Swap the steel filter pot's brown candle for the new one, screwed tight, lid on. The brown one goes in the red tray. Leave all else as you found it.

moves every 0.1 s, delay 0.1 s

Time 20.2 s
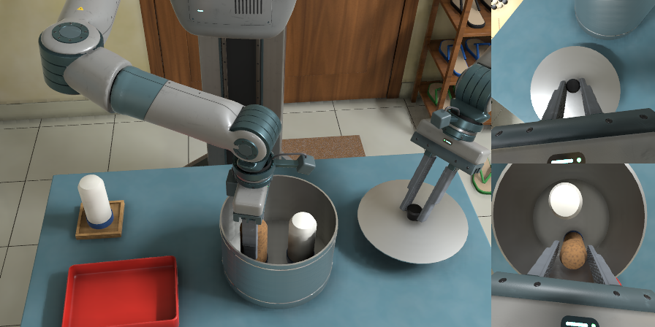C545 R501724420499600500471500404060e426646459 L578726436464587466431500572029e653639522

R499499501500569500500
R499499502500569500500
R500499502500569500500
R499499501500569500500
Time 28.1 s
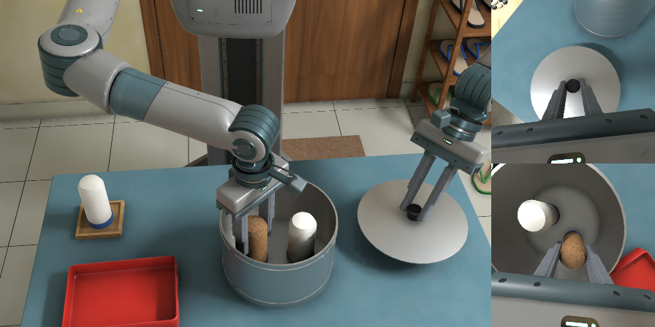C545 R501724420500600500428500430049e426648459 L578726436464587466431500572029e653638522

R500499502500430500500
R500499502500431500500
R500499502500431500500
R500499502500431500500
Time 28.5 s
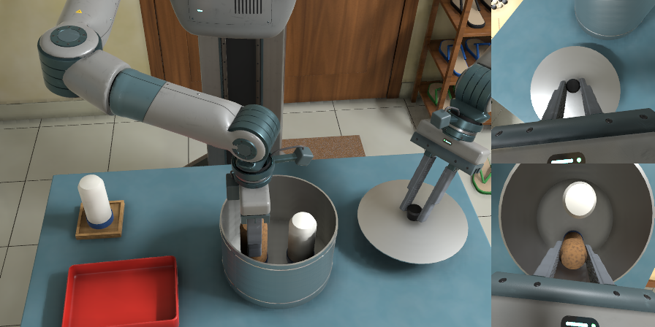C545 R501724420500600500504500400049e425648459 L578726436464587466431500572029e653638522

R500499502500430500500
R500499502500430500500
R500499502500431500500
R500499502500431500500
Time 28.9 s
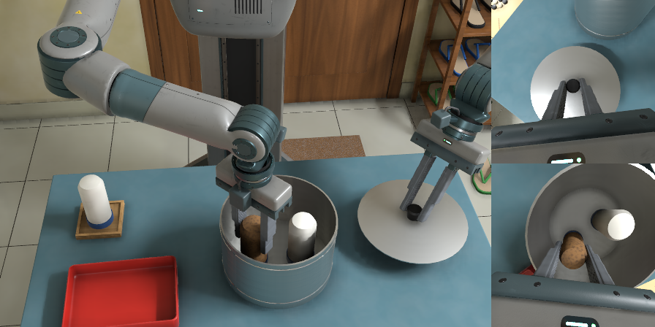C545 R501724420500600500577500436049e425648459 L578726436464587466431500572029e653638522

R500499502500431500500
R500499502500430500500
R499499502500434500500
R499499502500454500500
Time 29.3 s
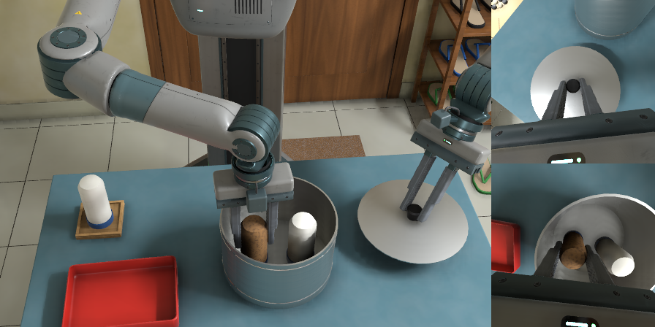C545 R501724420500600500597500525049e425649459 L578726436464587466431500572029e653638522

R499500502500476500500
hold
hold
hold
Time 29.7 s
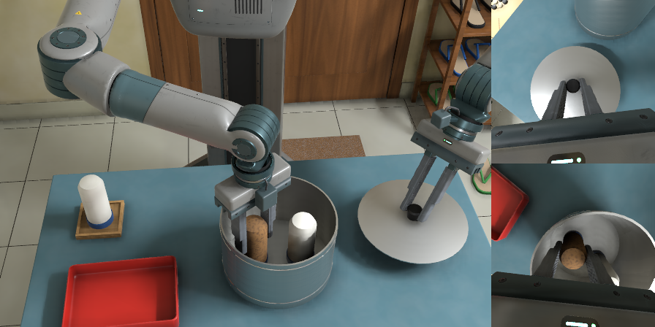C545 R501724420500600500579500561049e425649459 L578726436464587466431500572029e653638522

R499500502500524500511
R499500502500547500500
R499499502500564500500
R499498501500568500500e503497500
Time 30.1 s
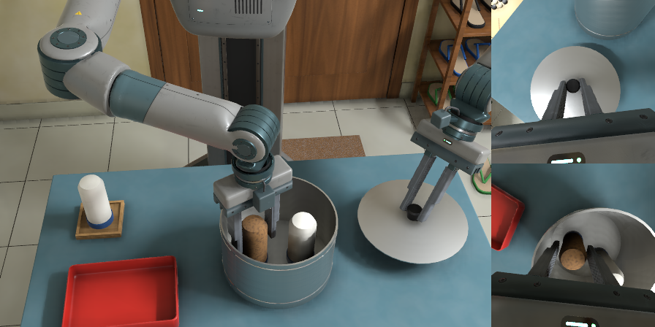C545 R501724420500600500587500550060e425649459 L578726436464587466431500572029e653638522

R500498501500569500500
R499498501500569500500
R499499501500569500500
R499499501500569500500
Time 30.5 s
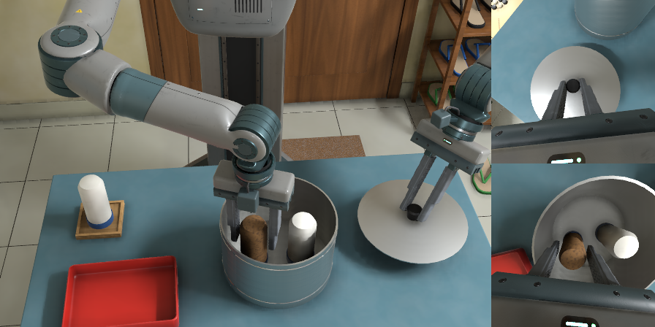C545 R501724420500600500596500471060e426648459 L578726436464587466431500572029e653638521

R499499501500570500500
R499499501500570500500
R499499501500569500500
R499499501499569500500
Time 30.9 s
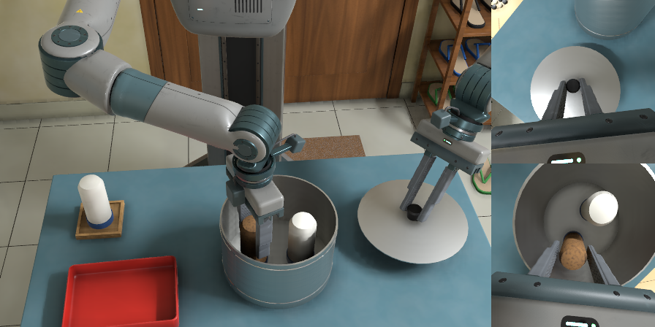C545 R501724420500600500533500405060e426648459 L578726436464587466431500572029e653638521

R499499502499569500500
R499499502499569500500
R499499501500569500500
R499499501500569500500
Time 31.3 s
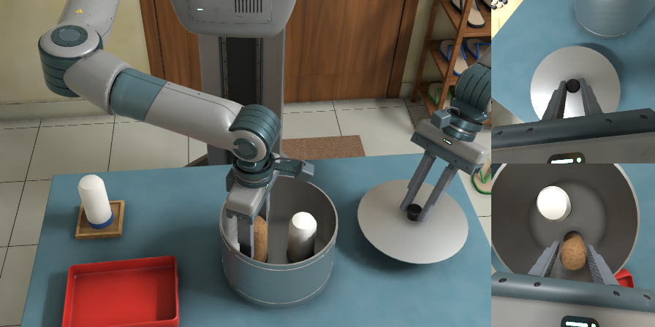C545 R501724420500600500452500412060e426648459 L578726436464587466431500572029e653638521

R499499501500569500500e502497500
R499499501500569500500
R499498501500569500500
R500498502500569500500
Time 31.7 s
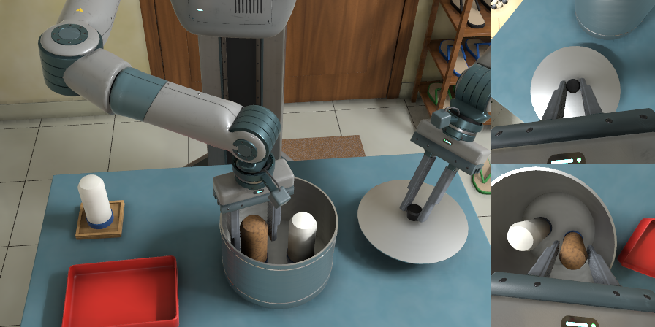C545 R501724420500600500406500467060e426647459 L578726436464587466431500572029e653638522

R499499502499569500500
R499499501499569500500
R499499501500569500500
R499499501500562500460
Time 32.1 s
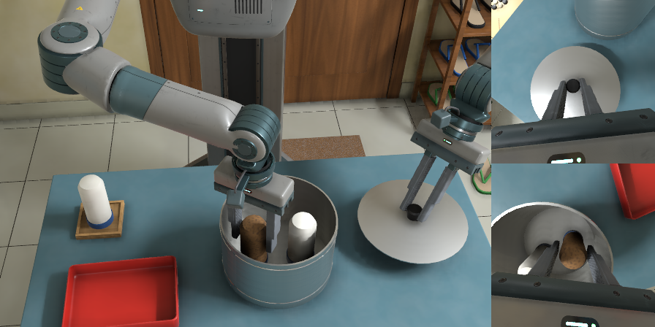C545 R501724420500600500412500548060e426646459 L578726436464587466431500572029e653638522

R499499501500523500460
R499499501500479500460
R499499501500446500490
R499499501500434500490
